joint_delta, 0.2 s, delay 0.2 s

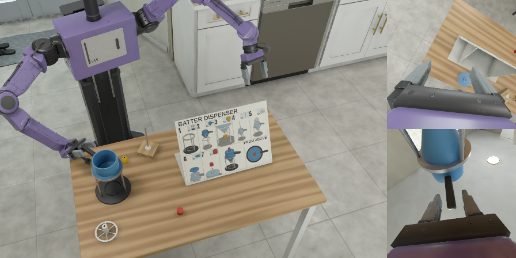R joints 76 58 43 102 -129 120 -65, 492 -261 959, 75 30 59, -37 93 0, 50. L joints 148 22 -25 81 35 -45 147, 598 518 1070, 49 -3 -87, 5 -100 6, 94. Torso joints 764. Base. Camera 1548 -392 2132, -58 35 -74, 52 85 0

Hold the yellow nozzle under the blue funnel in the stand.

R557633396604499400637510 L499500500499500500500500 B500500500
